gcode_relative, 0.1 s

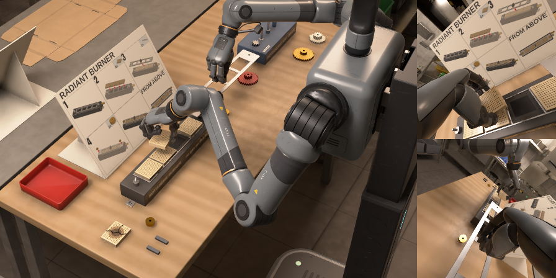R 510 -177 949, 0 0 -100, 5 100 0, 6, tips 16 35 123, 24 57 125, 6 57 124, -14 43 56. L 544 144 935, 1 0 -100, -99 -12 -1, 49, tips 16 -13 124, 26 -79 125, 6 -79 125, -14 -42 56. Camera -265 1338 2277, 35 -64 -69, -88 -48 0

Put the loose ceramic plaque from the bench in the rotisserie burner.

T1 G91 G1 X0.0 Y0.0 Z0.0 A0.0 B0.0 C0.0 S0.0
T2 G91 G1 X-3.7 Y-13.0 Z-3.7 A0.0 B-0.1 C-2.9 S34.7
